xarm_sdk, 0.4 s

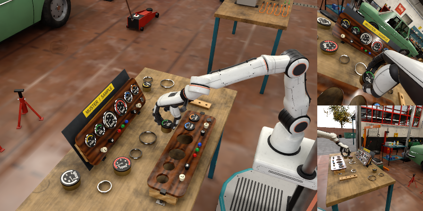R 621 316 143, 0 -1 -100, 99 -14 0, 47, tips 22 31 176, 34 99 178, 8 100 178, -15 61 80, -31 60 73. Base. Camera 256 1339 1114, 29 -73 -62, -92 -39 3
arm.set_servo_cartesian([621.2, 316.2, 142.7, 179.8, 0.7, 81.9])
arm.set_gripper_position(295)
arm.move_thumb(22.0, 30.9, 176.5)
arm.move_index(34.3, 98.6, 177.8)
arm.move_middle(8.5, 100.4, 178.0)
arm.move_ring(-14.6, 61.0, 79.7)
arm.move_little(-31.2, 59.6, 72.6)
base.move(0.0, 0.0, 0.0)

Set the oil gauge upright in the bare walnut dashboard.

arm.set_servo_cartesian([577.1, 407.3, 143.4, 179.8, 0.3, 86.5])
arm.set_gripper_position(201)
arm.move_thumb(24.6, 67.2, 166.0)
arm.move_index(31.6, 82.7, 174.1)
arm.move_middle(7.8, 80.5, 171.0)
arm.move_ring(-15.0, 61.5, 79.3)
arm.move_little(-30.6, 59.5, 72.6)
base.move(0.0, 0.1, 0.0)
